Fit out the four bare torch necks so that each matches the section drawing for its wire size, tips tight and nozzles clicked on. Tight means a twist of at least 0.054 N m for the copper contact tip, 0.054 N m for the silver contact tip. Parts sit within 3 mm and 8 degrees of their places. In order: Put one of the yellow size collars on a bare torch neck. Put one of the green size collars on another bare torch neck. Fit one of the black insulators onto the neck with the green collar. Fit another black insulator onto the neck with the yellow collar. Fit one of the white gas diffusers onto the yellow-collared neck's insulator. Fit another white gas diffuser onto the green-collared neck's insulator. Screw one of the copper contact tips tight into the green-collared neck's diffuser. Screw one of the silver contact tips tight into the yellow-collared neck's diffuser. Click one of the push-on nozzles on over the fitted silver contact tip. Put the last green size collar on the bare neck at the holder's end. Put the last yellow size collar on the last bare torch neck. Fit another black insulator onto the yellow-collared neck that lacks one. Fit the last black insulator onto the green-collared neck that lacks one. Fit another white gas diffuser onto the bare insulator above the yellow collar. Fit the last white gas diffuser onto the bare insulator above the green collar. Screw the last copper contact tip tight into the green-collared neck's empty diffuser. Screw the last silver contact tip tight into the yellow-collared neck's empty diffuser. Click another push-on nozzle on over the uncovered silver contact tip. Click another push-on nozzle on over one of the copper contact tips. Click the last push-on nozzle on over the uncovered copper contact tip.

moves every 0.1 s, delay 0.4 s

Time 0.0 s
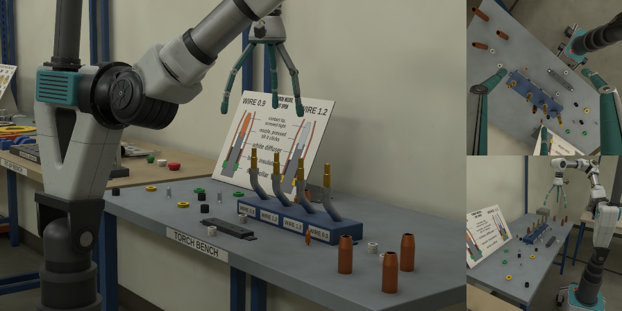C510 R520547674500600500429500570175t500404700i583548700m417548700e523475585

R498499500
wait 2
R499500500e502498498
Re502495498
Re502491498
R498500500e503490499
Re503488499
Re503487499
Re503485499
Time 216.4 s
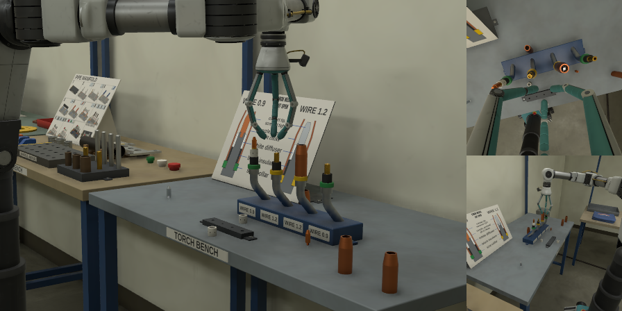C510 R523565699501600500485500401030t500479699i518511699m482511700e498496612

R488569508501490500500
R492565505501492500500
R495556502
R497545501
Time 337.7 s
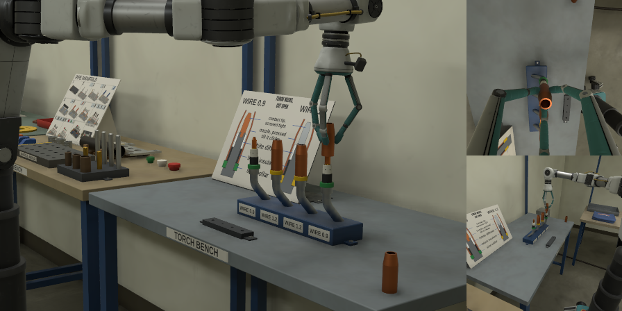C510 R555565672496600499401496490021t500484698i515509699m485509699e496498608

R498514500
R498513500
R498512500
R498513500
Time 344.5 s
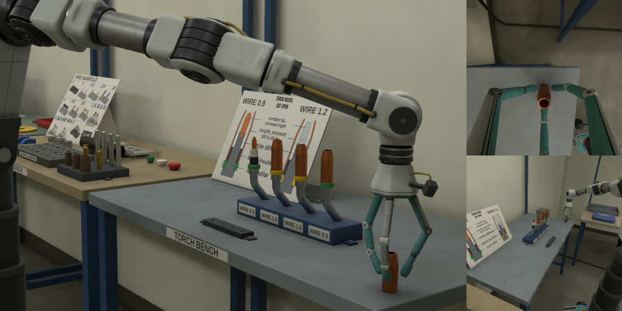C510 R574613587500600500400500490037t500475700i522512700m478512700e487512590

Rt500505500i494497500m505497500
Rt500505500i494497500m501500500
Rt500505500i499499499
Rt500510496i486492494m515492494
Rt500518492i475485488m527484488
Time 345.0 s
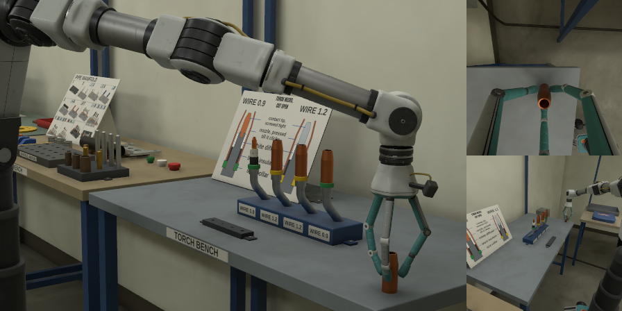C510 R574613587500600500400500490027t500480699i517510700m482510700e487512591

Rt500520492i471483487m529483487
hold
Ri471484487m528483488
Rt500520493i470483486m529482487
Rt500521493i469483486
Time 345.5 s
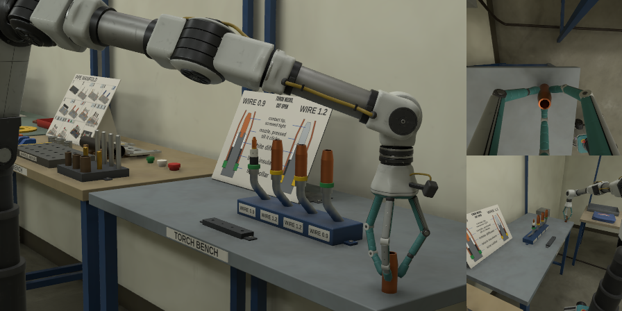C510 R574613587500600500400500490022t500484699i515509700m484510699e487512591

Rt500521492i469483485m530482486
Rt500522492i468482485m531482486
Rm532481485
R496497501t500523492i467482484m533481485
R495497501t500524491i466481483m533481484
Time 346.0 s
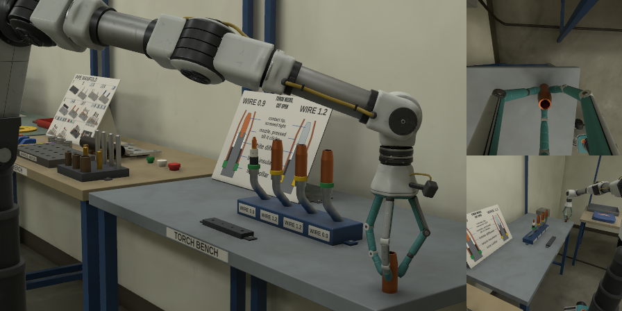C510 R574613587500600500400500490021t500484698i515509699m484509699e487512591

Ri465481483m534480484
Rt500525490i465480482m535480483
hold
Rt500526490i463480481m536479482
Ri462479481m537478482
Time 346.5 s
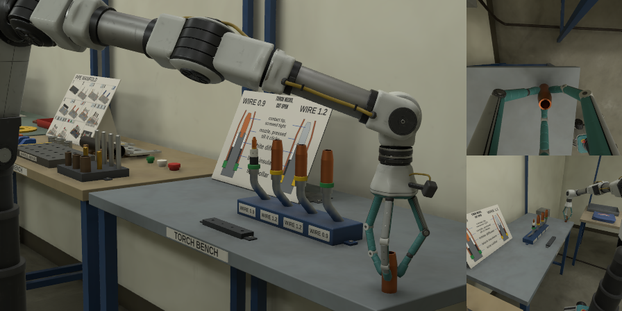C510 R574613588500600500400500490021t500484698i514509699m484509699e487512590

R497492501t500526490i461479480m538477481
R497484501
R494475509
R488467523
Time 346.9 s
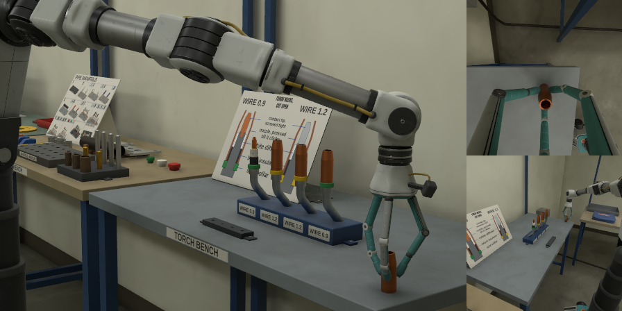C510 R574613587500600500400500490021t500485698i514509699m484510699e487512590

R481463540500499500500
R475461553500498500500
R472463561
R470466565500498500500
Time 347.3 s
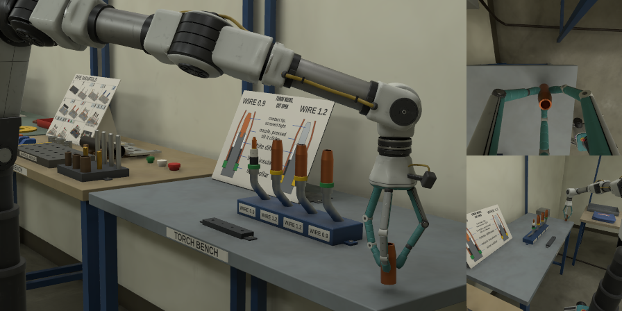C510 R573608589500600500400500490021t500484698i514509699m484509699e486509588

R470469567500498500500
R470470567500497501500
R470471567501497501500i462478480m539479481
R470472567501497501500
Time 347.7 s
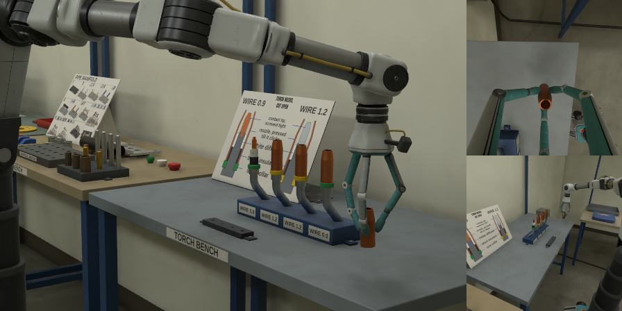C510 R565595608501600500401501489021t500484698i514509699m484509699e481501580

R470471567
R470471568500497501500
R470471567500497501500
R470471567500497501500e518501528
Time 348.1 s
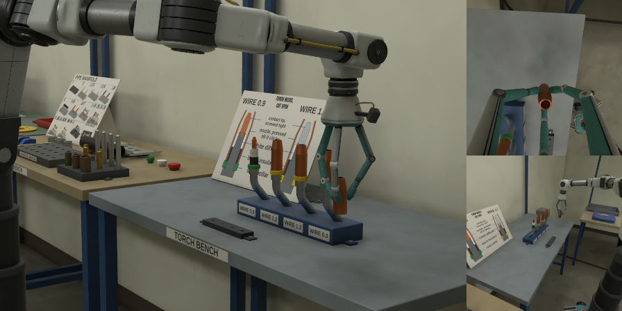C510 R555585632501600500401501485021t500484698i514509699m484509699e481499580

R470472567500497500500
R470471567500497500500
R470472567500497500500
R470471567500497500500i461479479
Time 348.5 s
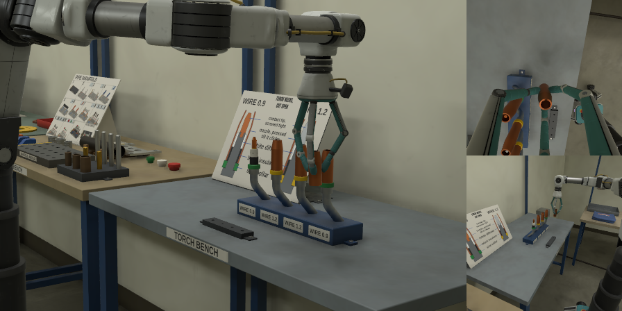C510 R545576656500600500402500482021t500484698i515509699m485510699e486501586

R470472567500497500500
R470472567
R470474567501498501500
R470476566501498501500
